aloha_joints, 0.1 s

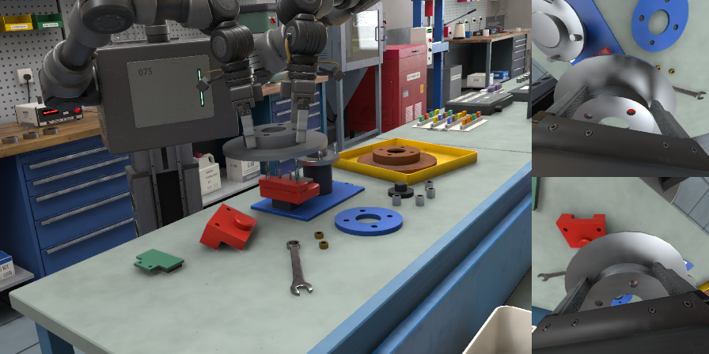R joints 120 -9 -94 98 -71 24 133, 409 102 208, 3 11 -99, -93 37 1, 110. L joints 126 34 -110 119 -69 30 66, 448 202 210, -5 -12 -99, 94 -35 -1, 110. Torso joints 711. Base. Camera 1502 -333 459, -88 37 -29, 41 91 -7
[2.201, 0.599, -1.915, 2.085, -1.210, 0.520, 1.150, 1.00, 2.091, -0.153, -1.641, 1.714, -1.239, 0.412, 2.328, 1.00, 0.711, 0.000, 0.000, 0.000]

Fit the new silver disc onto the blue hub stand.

[2.201, 0.608, -1.891, 2.092, -1.179, 0.546, 1.163, 1.00, 2.095, -0.141, -1.619, 1.728, -1.215, 0.372, 2.347, 1.00, 0.712, 0.000, 0.000, 0.002]
